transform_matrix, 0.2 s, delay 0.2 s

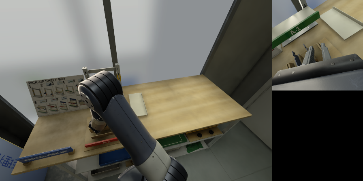R 535 127 125, 70 -40 -59, -49 -87 1, 24. Base. Camera 20 127 783, 70 -25 -67, -33 -94 0
matrix: 0.518 -0.487 0.704 0.535 -0.283 -0.873 -0.396 0.127 0.807 0.006 -0.590 0.125; gripper: 0.024
base: 0.000 0.000 0.000

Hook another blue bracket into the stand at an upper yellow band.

matrix: 0.556 -0.177 0.812 0.520 -0.110 -0.984 -0.140 0.210 0.824 -0.011 -0.567 0.107
